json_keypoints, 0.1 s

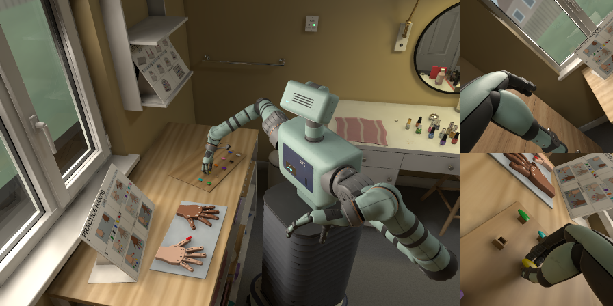R 249 -529 806, 3 1 -100, 87 49 3, 10, tips 12 27 104, 18 49 106, 3 51 105. L 355 363 1250, 38 -18 -91, -82 38 -42, 81, tips 13 10 103, 18 -89 104, 3 -90 105. Base. Camera 783 802 1930, -37 -73 -58, -88 47 -3
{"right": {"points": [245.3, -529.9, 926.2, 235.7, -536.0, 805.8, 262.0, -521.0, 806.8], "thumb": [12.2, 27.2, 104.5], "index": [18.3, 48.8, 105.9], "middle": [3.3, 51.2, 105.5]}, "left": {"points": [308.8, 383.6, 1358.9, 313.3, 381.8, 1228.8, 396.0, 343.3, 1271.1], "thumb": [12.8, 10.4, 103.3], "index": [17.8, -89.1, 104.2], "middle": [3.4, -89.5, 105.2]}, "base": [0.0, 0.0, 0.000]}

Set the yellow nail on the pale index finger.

{"right": {"points": [245.5, -529.8, 926.2, 240.4, -533.3, 805.9, 257.7, -523.4, 806.5], "thumb": [12.7, 32.9, 103.1], "index": [17.1, 43.8, 103.9], "middle": [3.4, 50.4, 104.5]}, "left": {"points": [308.9, 383.5, 1358.9, 313.2, 381.7, 1228.9, 396.0, 343.1, 1271.1], "thumb": [12.7, 10.3, 103.3], "index": [17.8, -89.1, 104.3]}}
